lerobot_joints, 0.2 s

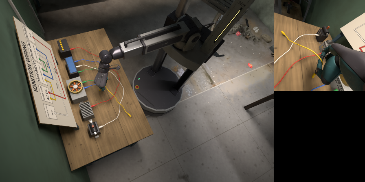R joints 23 86 106 27 -66 -54, 658 -186 947, -8 1 -100, 91 41 -7, 0, tips 17 41 103, 21 50 102, 7 33 70, -8 28 64, -17 31 56. Torso joints 695. Base. Camera 977 204 2019, -38 -18 -91, -66 74 14
{"j1.pos": 23.4, "j2.pos": 85.7, "j3.pos": 106.2, "j4.pos": 26.8, "j5.pos": -65.9, "j6.pos": -53.5, "grip.pos": 0, "thumb_x.pos": 17.4, "thumb_y.pos": 41.0, "thumb_z.pos": 103.3, "index_x.pos": 21.4, "index_y.pos": 50.4, "index_z.pos": 101.6, "middle_x.pos": 7.2, "middle_y.pos": 32.6, "middle_z.pos": 70.2, "ring_x.pos": -7.8, "ring_y.pos": 28.4, "ring_z.pos": 64.4, "little_x.pos": -17.0, "little_y.pos": 31.1, "little_z.pos": 56.4, "t1.pos": 695.0, "forward.pos": 0.0, "left.pos": 0.0, "turn_left.pos": 0.0}

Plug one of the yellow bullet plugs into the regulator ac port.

{"j1.pos": 21.9, "j2.pos": 83.4, "j3.pos": 92.7, "j4.pos": 26.0, "j5.pos": -62.8, "j6.pos": -51.6, "grip.pos": 0, "thumb_x.pos": 18.4, "thumb_y.pos": 46.1, "thumb_z.pos": 100.0, "index_x.pos": 21.8, "index_y.pos": 45.2, "index_z.pos": 97.8, "middle_x.pos": 7.5, "middle_y.pos": 32.1, "middle_z.pos": 70.7, "ring_x.pos": -7.9, "ring_y.pos": 28.2, "ring_z.pos": 63.9, "little_x.pos": -16.6, "little_y.pos": 31.2, "little_z.pos": 57.1, "t1.pos": 695.0, "forward.pos": 0.0, "left.pos": -0.1, "turn_left.pos": 0.0}
